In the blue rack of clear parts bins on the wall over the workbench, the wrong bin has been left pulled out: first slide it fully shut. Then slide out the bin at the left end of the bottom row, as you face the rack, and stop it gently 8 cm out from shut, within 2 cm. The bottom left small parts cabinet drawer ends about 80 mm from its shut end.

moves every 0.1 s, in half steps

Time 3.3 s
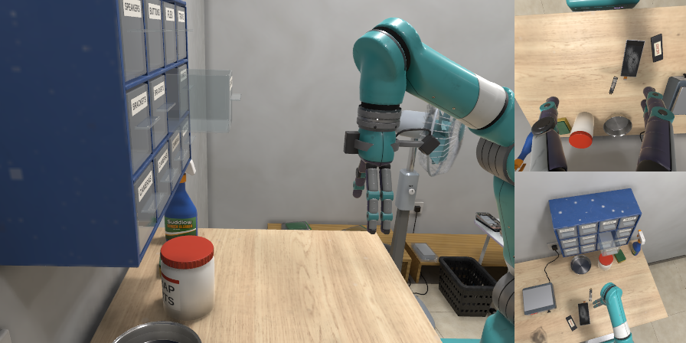C520 R543564392500600500501500400106t500437622i510562623m490562623e599543397

Rt500501500i500499500m500499500
R499498502500502503500t500509500i500491500m500491500
R496494502499506507500t500512500i500488500m500488500
R492488504497512513500t500511499i500489499m500489499
R485482506495520522500t500508499i500490499m500490499
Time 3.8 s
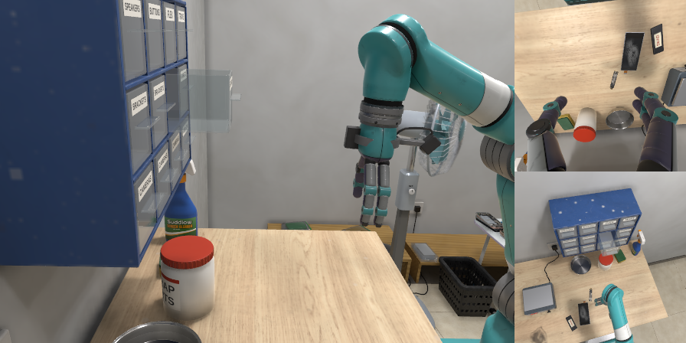C520 R542562392492600499494499400086t500449622i510549623m490549623e600542397

R481476508493526531500t500507500i500489500m500489500
R480474509489532535500t500506500i500488500m500488500
R477472509487534538500t500506500i500488500m500488500
R475470508486534540500t500507500i500488500m500488500
R474472507484534539500t500508500i500488500m500488500
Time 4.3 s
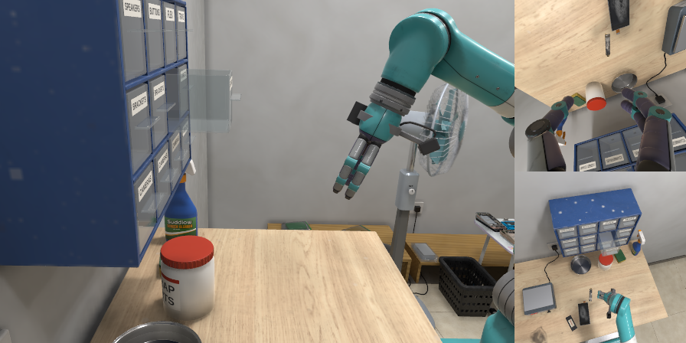C520 R536556394462592496470484406063t500457622i510534623m490534623e612539398

R475472508484532539500t500508500i500488500m500488500
R477474509483532540500t500509500i500489500m500489500
R478474508480532540500t500509500i500495500m500495500
R475474508480530540500t500511500i500496500m500496500
R475476508478528539500t500512500
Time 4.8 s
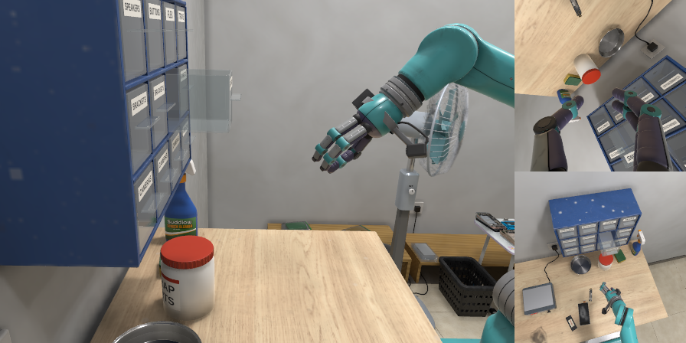C520 R528548396430572497455454423037t500471622i510522623m490522623e626538399

R477476509477526541500t500509498i500491498m500491498
R476476511476524542500t500503500i500499500m500499500
R476478511474522541500t500508498i500494499m500494499
R476478511473522540500t500501501i500503501m500503501
R477478512471518541500
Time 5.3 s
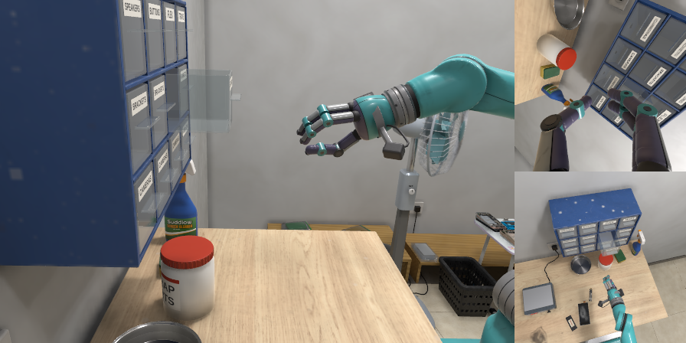C520 R520540400407537503466420451022t500481622i510517623m490517623e635539399

R477478512470514543500
R476478514470510543500
R476478514469506544500
R476478519470504543500
R479478519470498540500
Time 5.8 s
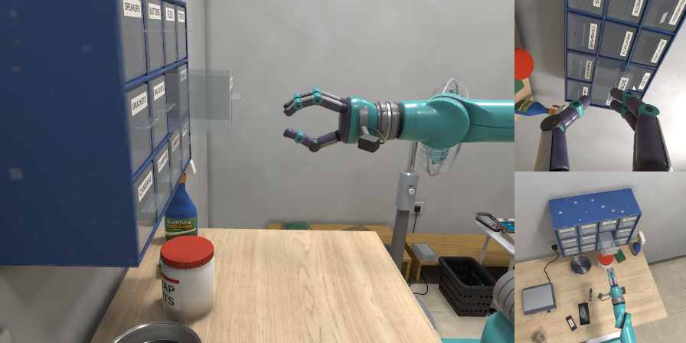C520 R514533404400500504500402479026t500480622i510520623m490520623e636539398

R480480518471494538500
R481482513475490534500
R486486514480490528500
R491490511486492520500
R495494506493496512500
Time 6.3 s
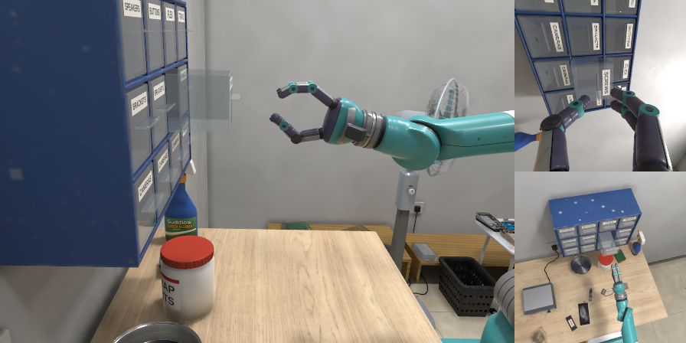C520 R510529407403475498525403500026t500480622i510520623m490520623e630538398

hold
hold
hold
R490498502
R481496505
R467496509
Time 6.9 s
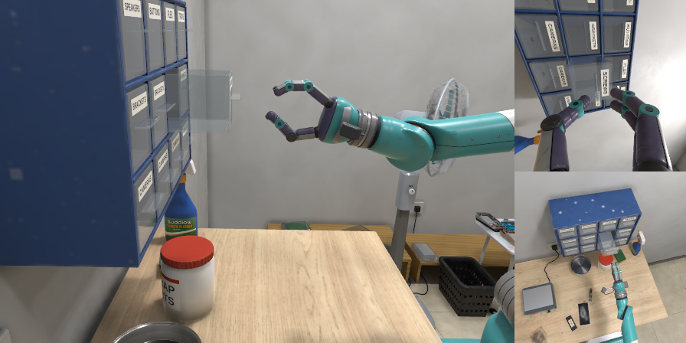C520 R508528407403474498526403500026t500480622i510520623m490520623e627538398

R456492513
R446492513
R444494509
R449498502
R456500500
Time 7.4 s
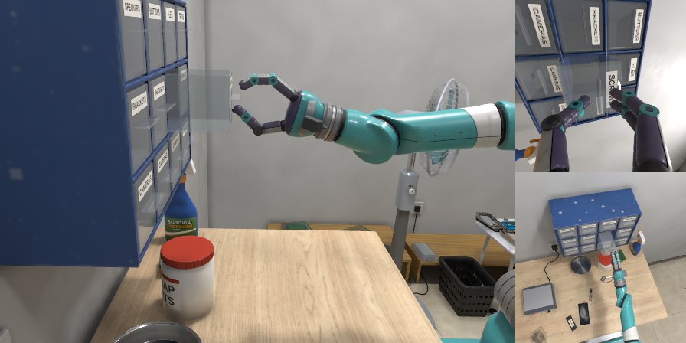C520 R494527410403474498526403500026t500480622i510520623m490520623e614539401

R458500501
R456500500
R454500499
R454500499
R456500500
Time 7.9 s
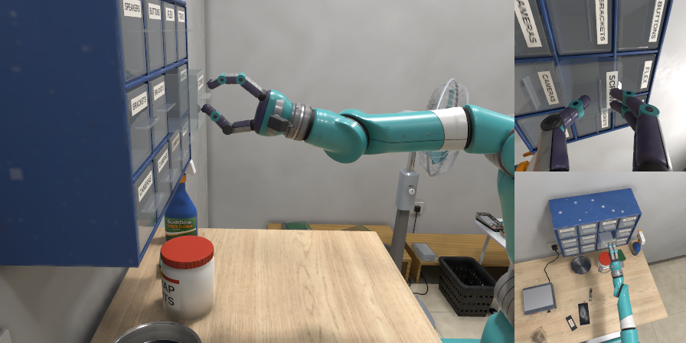C520 R482527410403474498526403500026t500480622i510520623m490520623e602542402

R459500500
R464500499
R469500500
R477500499
R484500500
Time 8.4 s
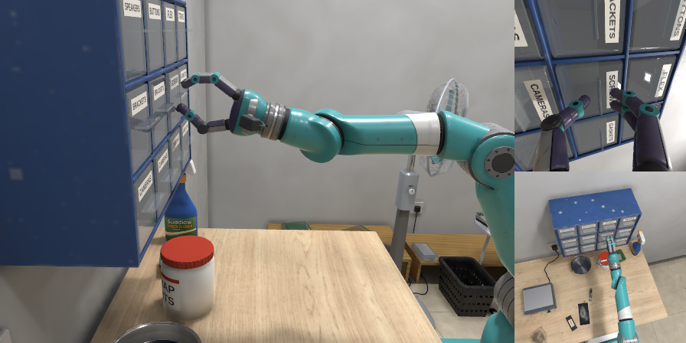C520 R473527410403474498526403500026t500480622i510520623m490520623e592546403

R490500500
R487500500
hold
Rt500497501
hold
Rt500496502
R492500501t500496502
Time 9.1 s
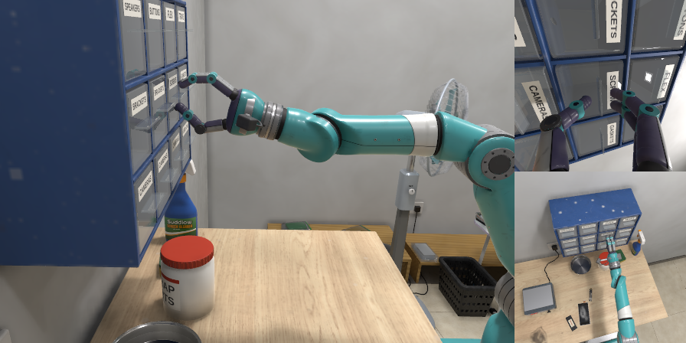C520 R472527410403474499526403500024t500481621i510520623m490520623e591546403

R500500500t500495502
R511500499
R537502499
R558504493498500499500t500499500
R556514466499500494500t500502500
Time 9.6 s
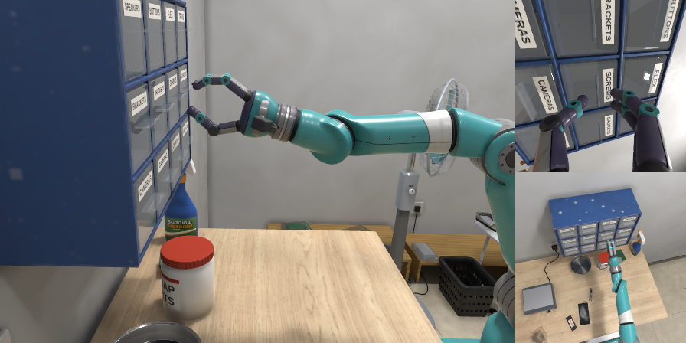C520 R479527409403474499526403500029t500477623i510520623m490520623e599543402

R543530435500500490500t500502499
R523540415501500486500
R508544408501500483500
R499546406501500480500
R497546405499500479500
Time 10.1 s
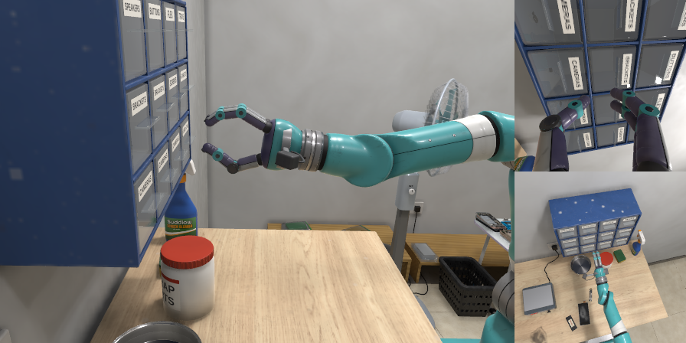C520 R485538387401487499513401500026t500479622i510520623m490520623e606541396

R499546403500498482500
R496546407500498484500
R483542416502500488500
R466534431501500493500
R453520459
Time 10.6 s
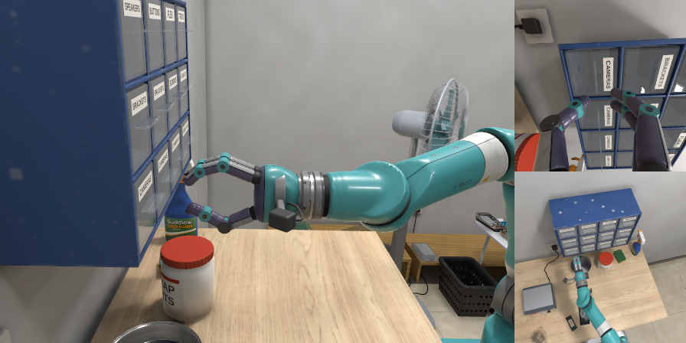C520 R482549365400499499501400500026t500479622i510520623m490520623e598544388

R453508485
R463500498
R474498500
hold
R497500500
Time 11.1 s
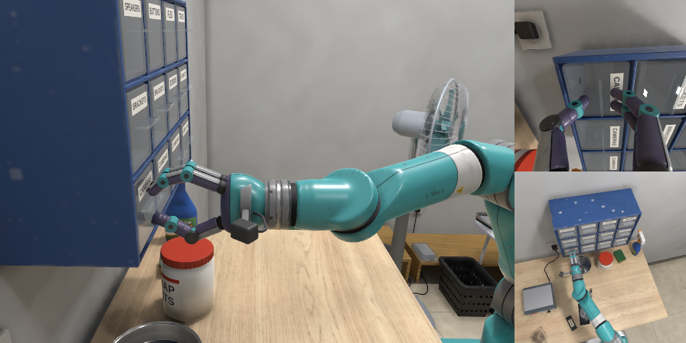C520 R472551361400500499500400500027t500479622i510520623m490520623e590548385

hold
hold
Rt500505500i500495500m500495500
hold
Ri500494500m500494500
Rt500505500i500494500m500494500
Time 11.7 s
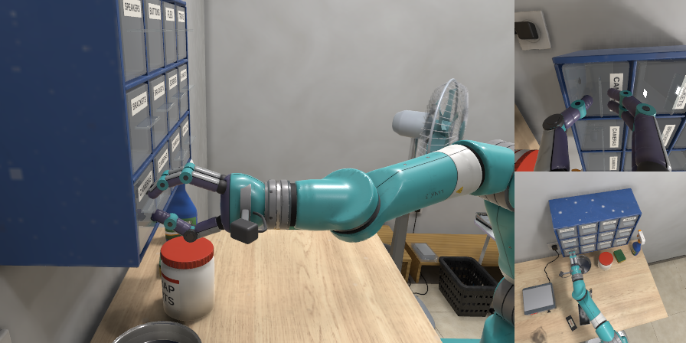C520 R472551361400500499500400500019t500483622i510516623m490516623e590548385

Rt500505500i500494500m500494500
Rt500505500i500494500m500494500
Rt500505500i500494500m500494500
Rt500505500i500494500m500494500
Rt500505500i500494499m500494499
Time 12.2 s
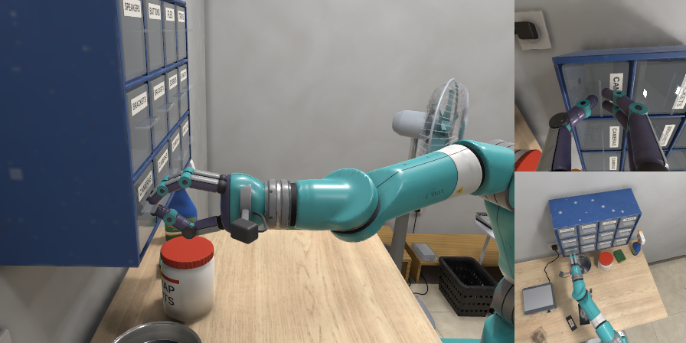C520 R472551361400500499500400500003t500491622i510508624m490508624e590548385

Rt500505500i500499499m500499499
Rt500501500i500497499m500497499
R504502501t500513493i500487494m500487494
R510500500t500524483i500477487m500477487
R517500501t500531475i500471481m500471481
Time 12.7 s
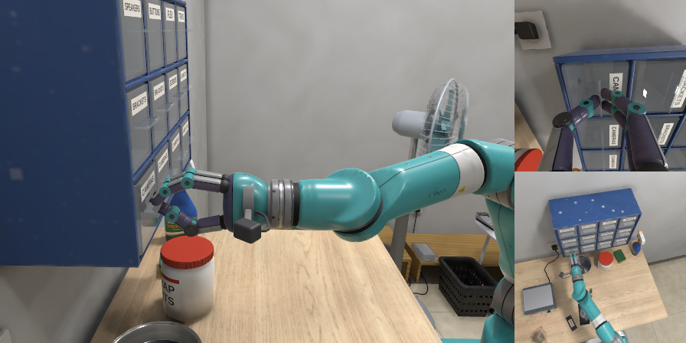C520 R473551361400500499500400500000t500494622i510506623m490506623e591547386

R526500500
R533500501
R537500502
R540500502
R543500501
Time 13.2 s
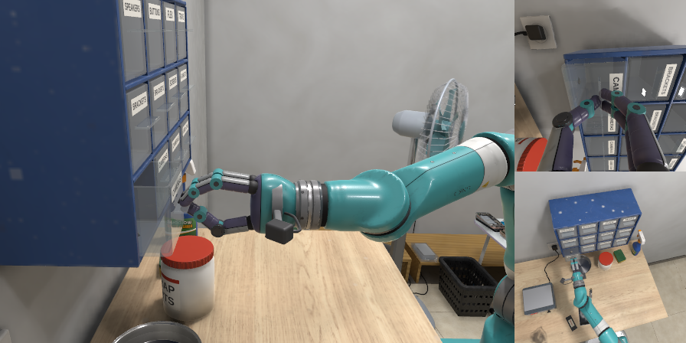C520 R482551361400500499500400500000t500495621i510505623m490505623e599543388

R540500502
R534500502
R527500502
R520500501
R512500502
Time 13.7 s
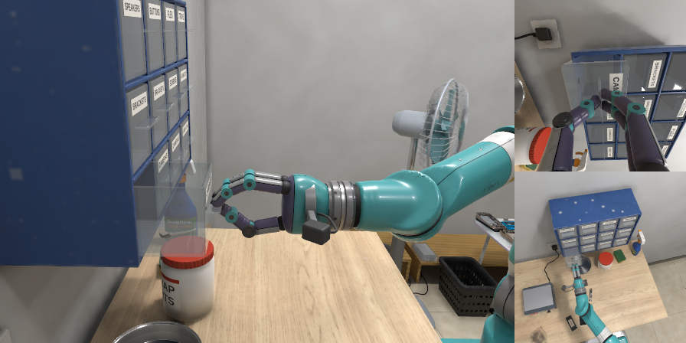C520 R491551361400500499500400500000t500495621i510505623m490505623e607541390

R507500501
hold
hold
hold
Rt500525483i500477487m500477487
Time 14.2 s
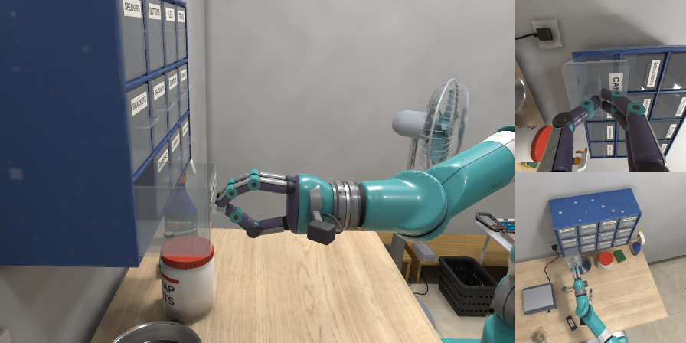C520 R492551361400500499500400500000t500495621i510505623m490505623e607541390

Rt500510495i500491496m500491496
R502500501t500499500i500501500m500501500
Rt500498500i500502500m500502500
Rt500498500i500503500m500503500
Rt500497499i500503499m500503499
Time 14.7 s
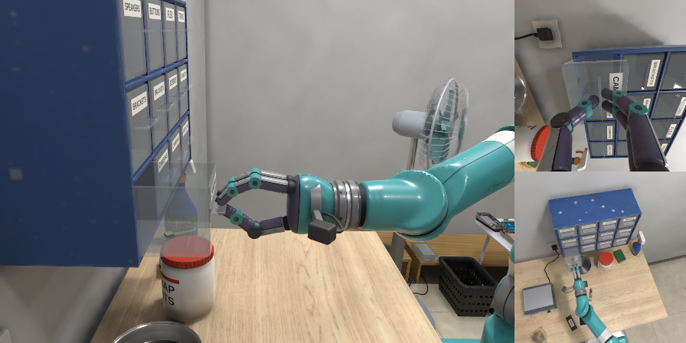C520 R492551361400500499500400500002t500492622i510508623m490508623e608541391

R504500501t500488500i500511500m500511500
R510500500t500480501i500519500m500519500
R521500499t500482501i500518500m500518500
R531500500
R543500501
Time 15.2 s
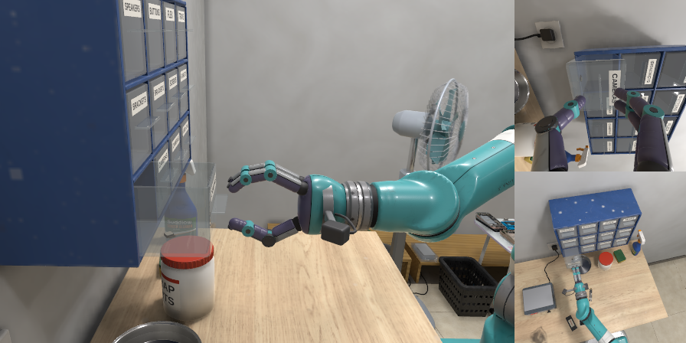C520 R497551361400500499500400500040t500472622i510527623m490527623e611540392

R550500502
R556500501t500499500
R554500500
R546500501
R534500502
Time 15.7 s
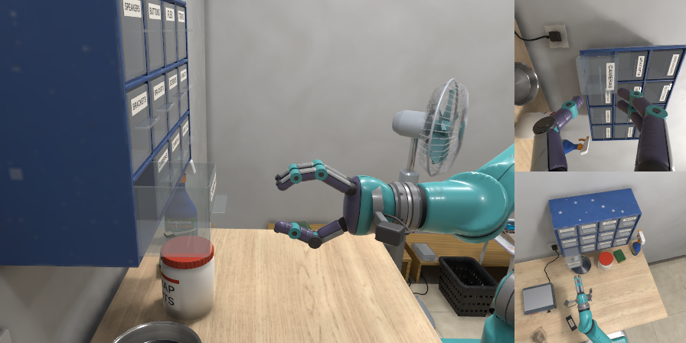C520 R510551362400500499500400500044t500470622i510529623m490529623e622538397

R523500501
R513500500
R506500499
hold
hold
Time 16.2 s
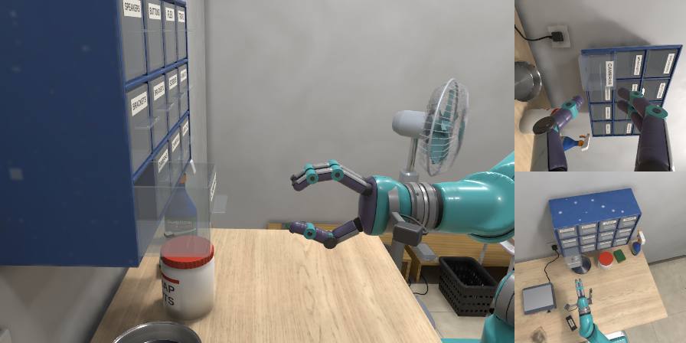C520 R515551362400500499500400500044t500470622i510529623m490529623e625538399

hold
hold
hold
hold
hold
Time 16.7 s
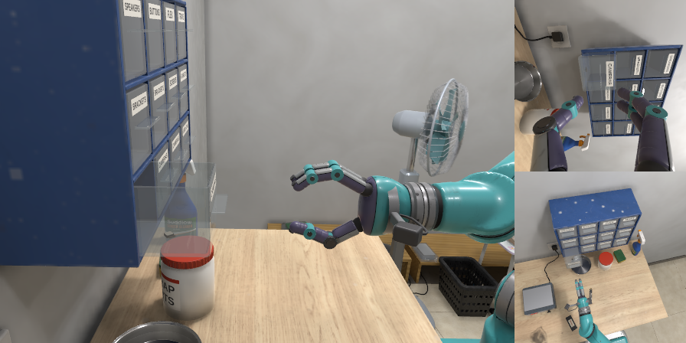C520 R514551362400500499500400500044t500470622i510529623m490529623e625538399

hold
